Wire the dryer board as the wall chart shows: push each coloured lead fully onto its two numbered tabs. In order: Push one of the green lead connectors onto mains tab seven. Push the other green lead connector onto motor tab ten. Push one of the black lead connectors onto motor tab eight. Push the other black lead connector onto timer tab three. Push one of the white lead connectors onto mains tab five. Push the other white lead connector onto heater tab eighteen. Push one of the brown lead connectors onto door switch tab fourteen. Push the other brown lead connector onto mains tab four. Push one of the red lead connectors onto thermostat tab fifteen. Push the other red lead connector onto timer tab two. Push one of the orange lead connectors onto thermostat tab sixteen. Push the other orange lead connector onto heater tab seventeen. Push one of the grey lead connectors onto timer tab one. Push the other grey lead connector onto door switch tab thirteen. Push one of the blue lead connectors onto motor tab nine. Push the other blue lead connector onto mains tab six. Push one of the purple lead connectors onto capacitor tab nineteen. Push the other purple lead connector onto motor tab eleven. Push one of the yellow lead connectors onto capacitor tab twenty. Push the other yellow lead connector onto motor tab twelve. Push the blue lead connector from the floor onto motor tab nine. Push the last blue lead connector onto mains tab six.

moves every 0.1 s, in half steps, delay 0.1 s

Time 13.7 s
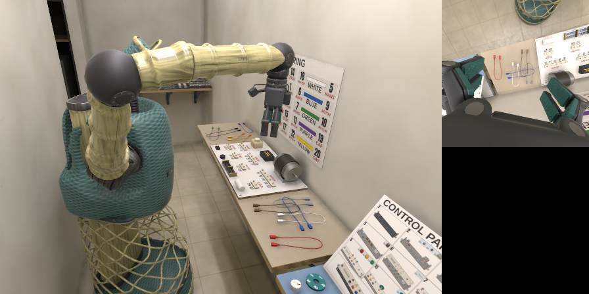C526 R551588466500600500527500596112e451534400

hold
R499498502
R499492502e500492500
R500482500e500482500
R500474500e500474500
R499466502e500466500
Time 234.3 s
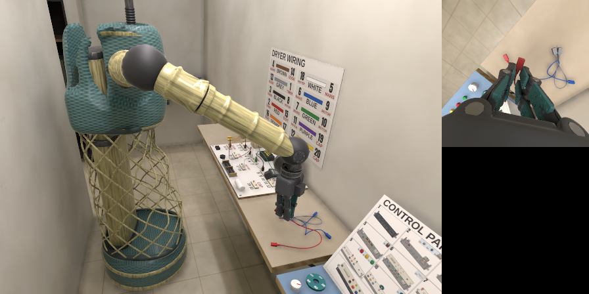C526 R565648436501600499577499564011e459534434

R498400484501602503500
R498402484501606503500
R497404486502606501500
R497406486499608502500e485448511
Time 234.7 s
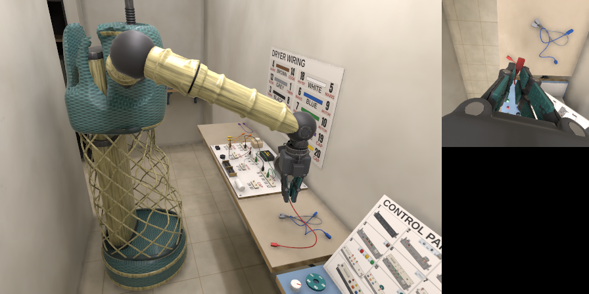C526 R565627433501600501600500492011e453527433

R498404488499610502500e489442515
R498402488499610502500e488444517
R498402490499608502500e489444519
R497402497500606500500e491440522
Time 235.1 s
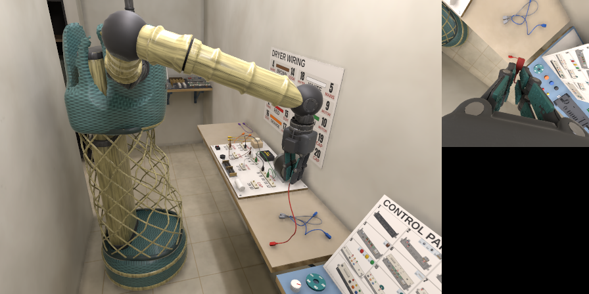C526 R565607429501600500562500421011e449516436

R495408507500602500500
R494416519499596502500
R493422532499586502500
R490432548499576502500
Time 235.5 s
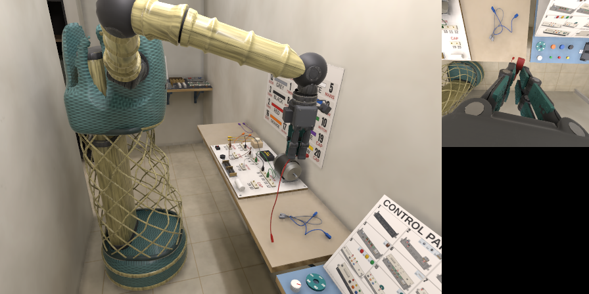C526 R564588430501600500492500400011e447502441

R487440560500568500500
R486448572500560500500e492444534
R483454584502552501500
R483464600502540501500
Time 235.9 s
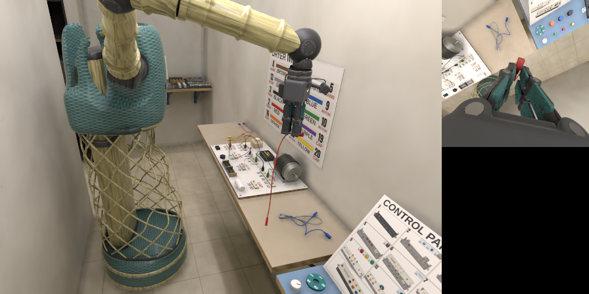C526 R561576444501600499446500416011e444488449

R481472610501532503500
R477480619499522502500
R477490621500514500500
R483496580
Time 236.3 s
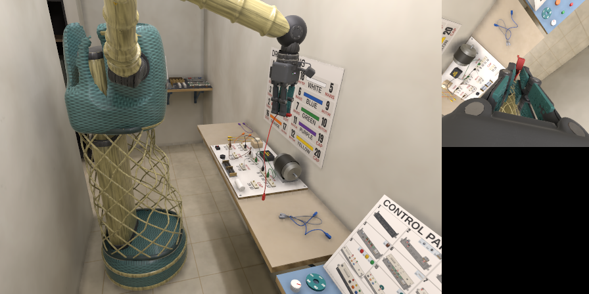C526 R557570469500600498429499430011e442476457

R494500524
R501502498504500502500
hold
hold
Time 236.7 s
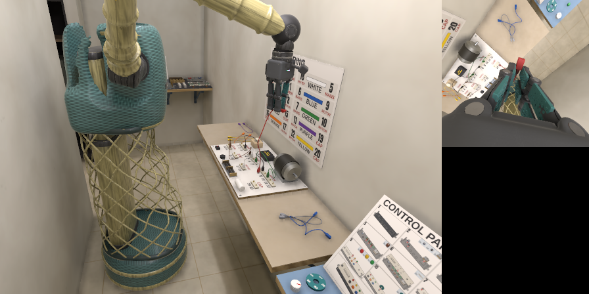C526 R555570475500600500427500431011e442473460

R488496569e501478524
R475498629e506458546
R468498656e509450556
R467498658
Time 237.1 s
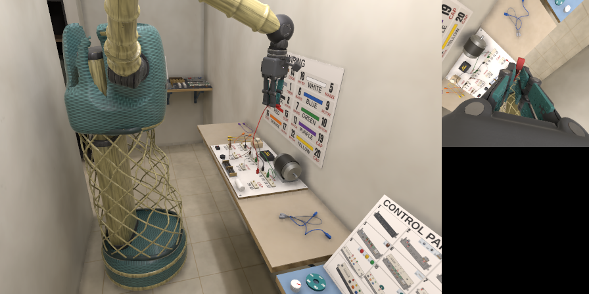C526 R552570492500600500428500431011e443469465

R469498654
R467500647
R466502646e526488531
R466500651e537518496
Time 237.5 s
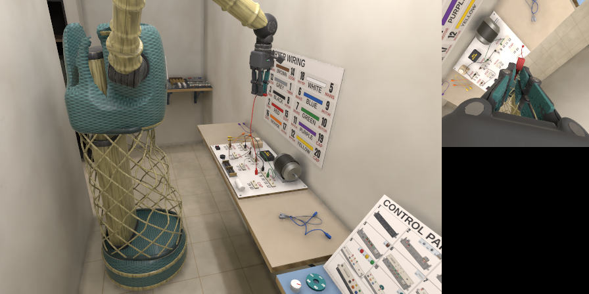C526 R546570525500600499428499431011e447459479

R467498649e548526495
R466500646e558520507
R465500648e555500539
R463500652e552484566
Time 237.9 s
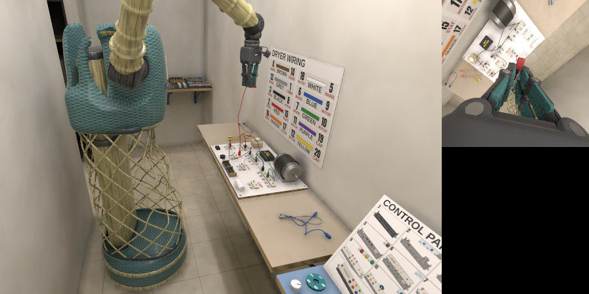C526 R538570556500600499428499431011e457461481

R462500654e559492566
R462500654e558488577
R465502648e547478599
R463504647e539474612
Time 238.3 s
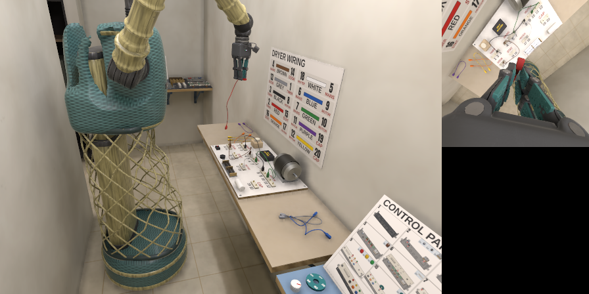C526 R531570589500600499428499431011e469458498

R461506651e542484610
R461506651503500499500e556504598
R462510649e552508603
R464512645e536502618
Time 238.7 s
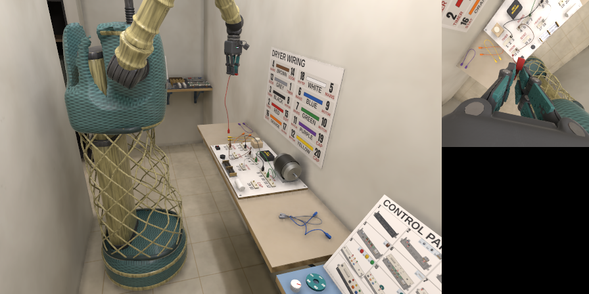C526 R523571621501600498428499431011e479454522

R463512641
R462512638
R466514625
R469514613
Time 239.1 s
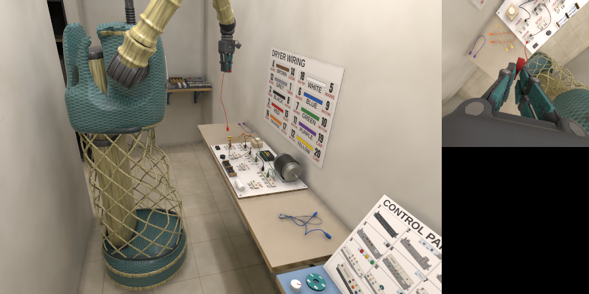C526 R515574650500600499428499431011e484454549

R473514599e523524579
R477512588e533534560
R481512575e523528553
R481510564
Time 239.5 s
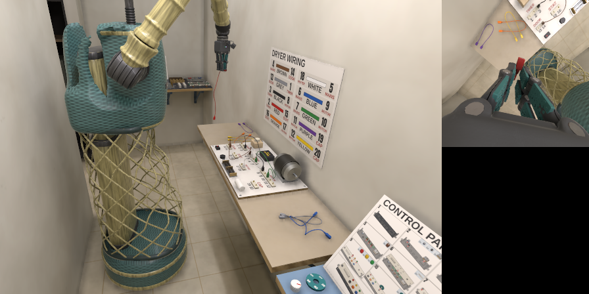C526 R510576671500600499428500431011e489459567

R484506552
R487506540
R493504527
R497504516
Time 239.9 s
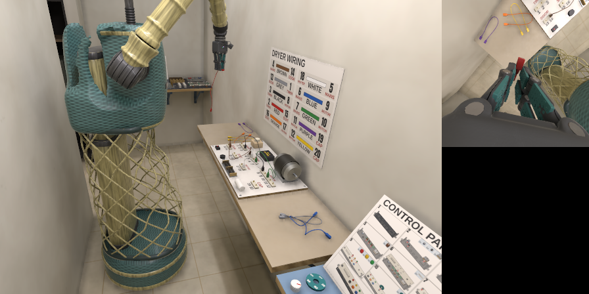C526 R507578681500600499428500431011e489462577

hold
hold
R498498499
hold
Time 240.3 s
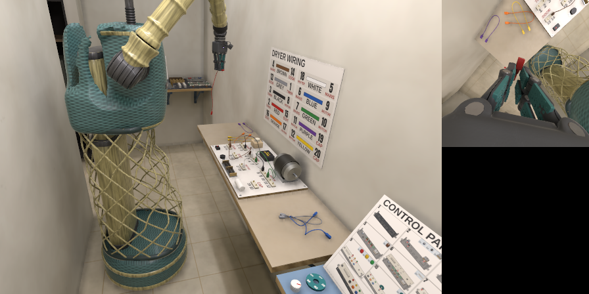C526 R507578682500600500428500431011e489462579

hold
hold
R501500498
R502500496
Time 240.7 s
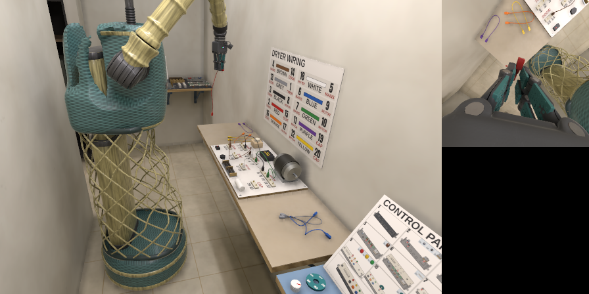C526 R507578682500600500428500431011e489462579

hold
hold
hold
hold
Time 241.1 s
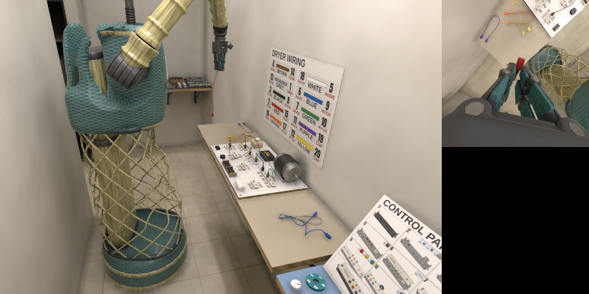C526 R507578682500600500428500431011e490462578

hold
hold
hold
R500506496
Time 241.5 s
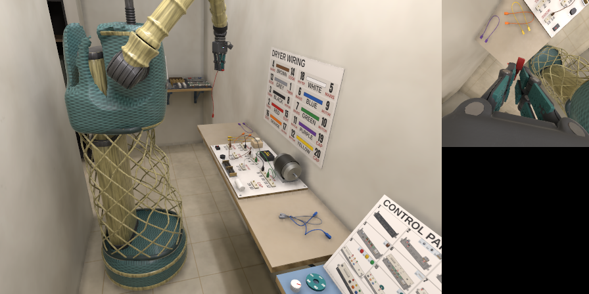C526 R507578682500600500428500431011e490462578

R502516490
R504532480
R508548471
R512564457
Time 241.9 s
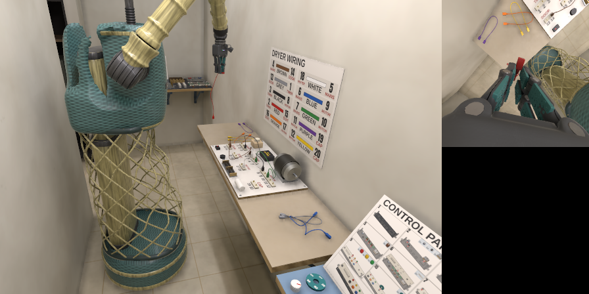C526 R507584679500600500428500431011e491463578

R516574444501502503500
R519574430505504504500
R521572420508506506500
R522570414508506508500
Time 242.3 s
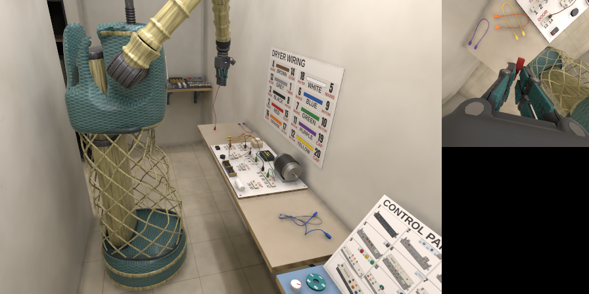C526 R511599666498600502426500433011e496467573

R522568414508506508500
R523568416509508508500
R523568416511510509500
R523570416516514513500
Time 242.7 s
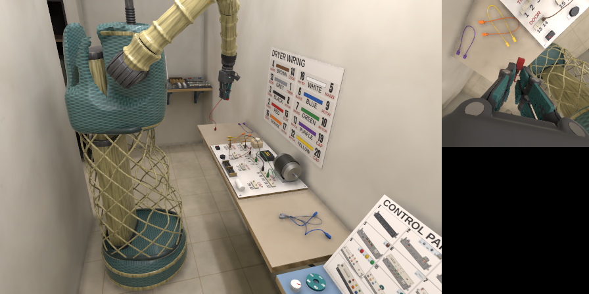C526 R516615647492599510423500437011e505473558

R523570416523518517500
R521570420527520518500
R520570424531522520500
R519566430532524518500e525602356
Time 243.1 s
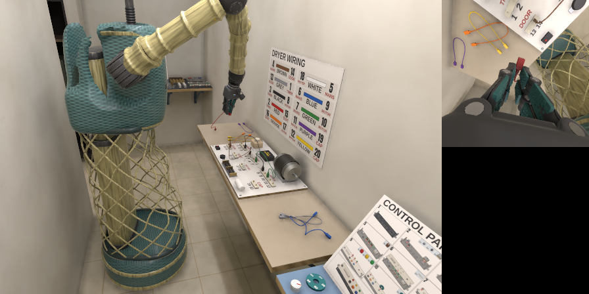C526 R520630630482594529415500448011e515489532

R520562433530522515500
R519558436529520513500
R518560438529520513500
R518560438528520510500
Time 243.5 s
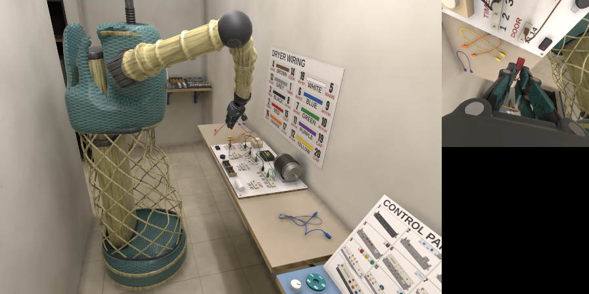C526 R525644615479582553407500463011e518514499

R518566438523516508500
R515572439519512506500
R513566454512508503500
R510554467
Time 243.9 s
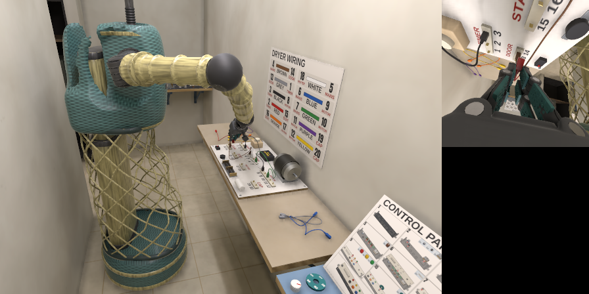C526 R528659602481571567404500473011e511543472

R506538481
R502522490
R500510496
R501502498
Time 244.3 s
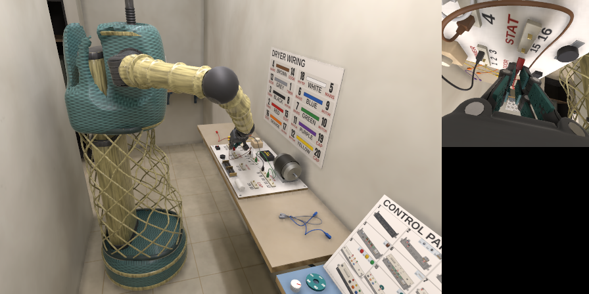C526 R529666598481571568404500474011e508552468

hold
hold
hold
hold
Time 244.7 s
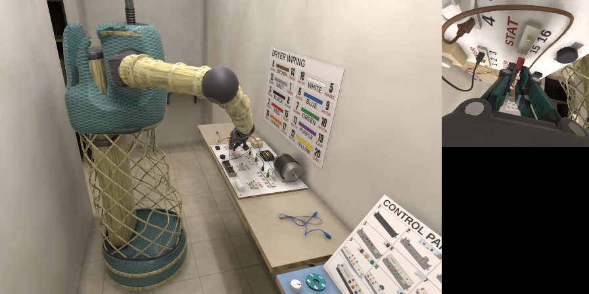C526 R529666597482571568404500474011e508553468

hold
hold
hold
R500504500
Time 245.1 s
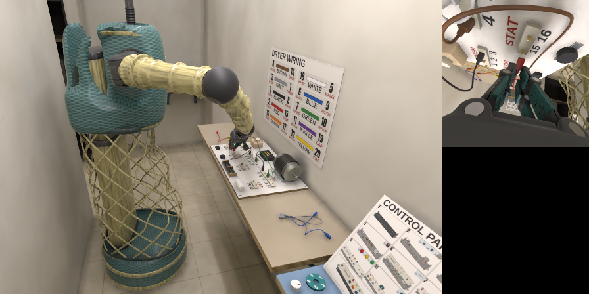C526 R529666597482571568404500474011e508552468

R500510500
R501512498
R502508496
R502504494
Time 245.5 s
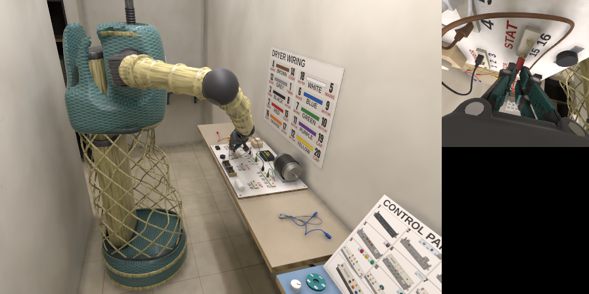C526 R530668597481571568404500474011e508554468

R502502494
R502500490
R504500486
R504500485
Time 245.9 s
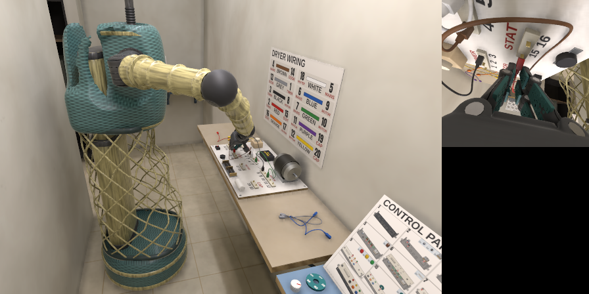C526 R530668597481570569404500474012e507555467

R504500486498500499507
R504502486
R504502486
R503502488
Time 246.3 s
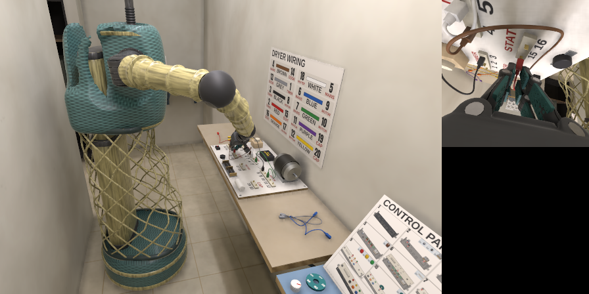C526 R530667594482570569404500474012e506555465

R502502490
hold
R502502496
R502502496
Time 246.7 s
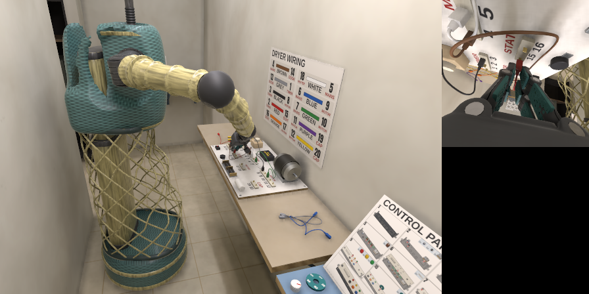C526 R531667593482570569404500474012e505555464

hold
hold
hold
hold
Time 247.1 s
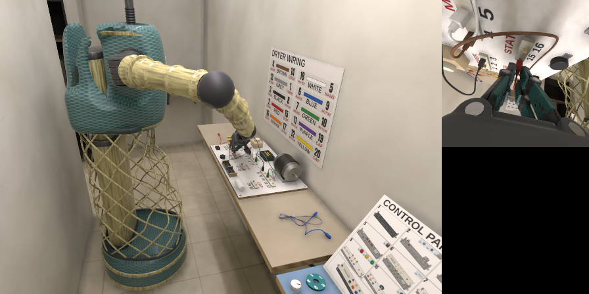C526 R531667593482570569404500474011e505555464

R501502498498500499490
hold
hold
hold
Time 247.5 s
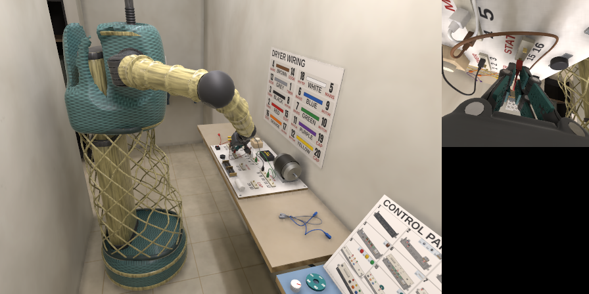C526 R531667593482570569404500474011e505555464

hold
R501506498
R500510500
R500514500
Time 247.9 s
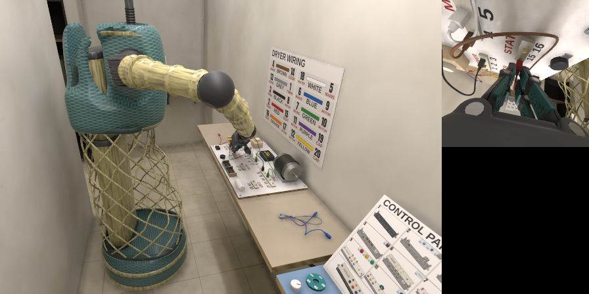C526 R531667593482570569404500474011e505555464

R500518500
R499520502
R499520502
R499522502
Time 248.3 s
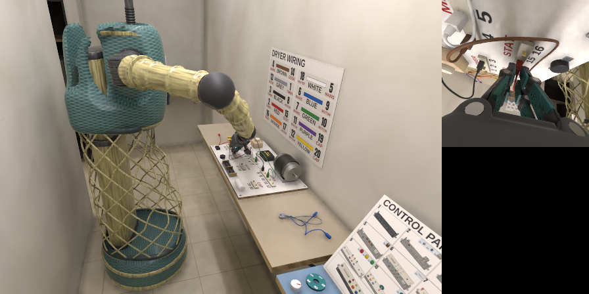C526 R531669593482571568403500474011e505556464

R499526502
R502502501
R501500498
hold
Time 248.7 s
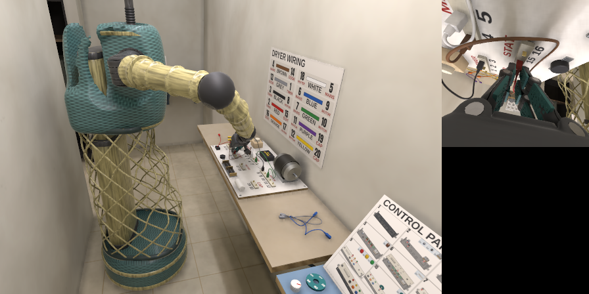C526 R531669593481571568404500474011e505556464

hold
hold
hold
hold
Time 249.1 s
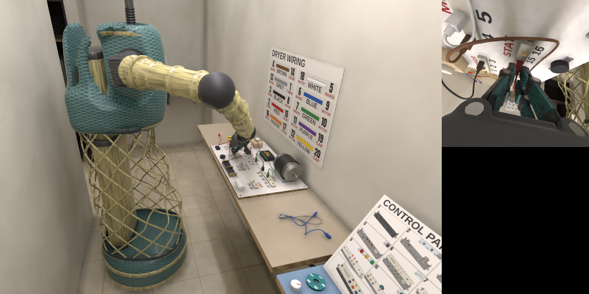C526 R531669593482571568404500474011e505556465

hold
hold
R501498498
hold
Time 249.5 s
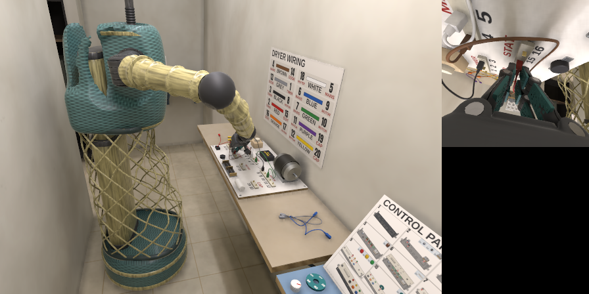C526 R531669593482571568404500474011e505556464

R501496498
hold
hold
R500500500500500500500
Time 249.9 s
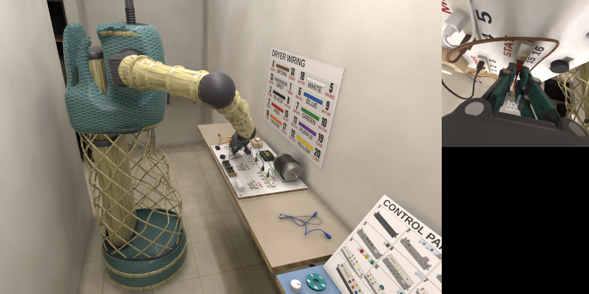C526 R531669593482571568404500474011e505556464

hold
hold
hold
R500500500500500500515
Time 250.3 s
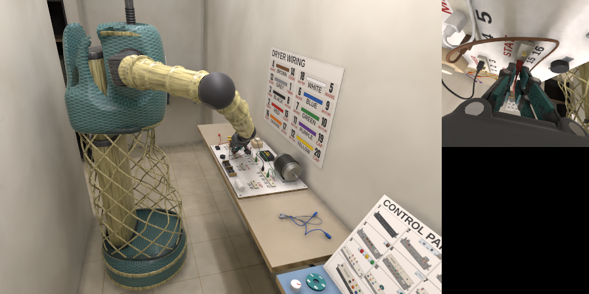C526 R531669593482570568403500474011e505556464

hold
hold
hold
R498494504498498499500
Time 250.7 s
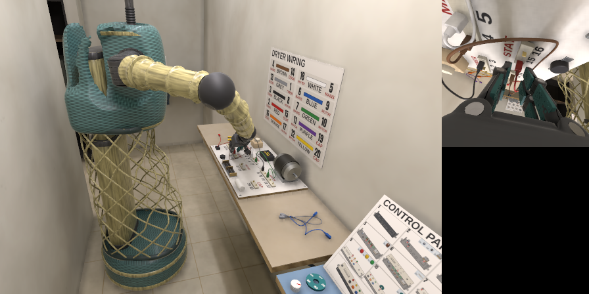C526 R531669593482570569403500474026e505556464

R498480506494492498500
R496460509490484498500
R491436520483470495500
R488426534478454491500
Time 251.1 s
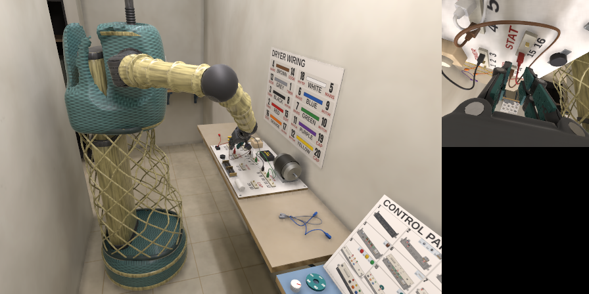C526 R530663594477574563406500466026e507551467

R486442548479436489500
R483464556481426488500
R483484556484424487500
R483494556487422486500
